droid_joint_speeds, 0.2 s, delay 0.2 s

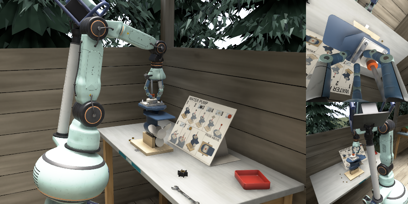R joints -5 -11 110 2 69 -83, 340 45 1023, 0 6 -100, 4 100 6, 37, tips 0 -26 147, 23 13 146, -23 13 147. Torso joints 141. Base. Camera -430 -1376 1313, 46 87 -20, 88 -47 0

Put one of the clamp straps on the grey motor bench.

[0.02, 0.06, 0.13, 0.04, -0.18, -0.05, 0.74, 0.000, 0.000, 0.000, 0.000, 0.000, 0.000, 0.000, 0.000, 0.000, 0.000, 0.000, 0.000, 0.00]
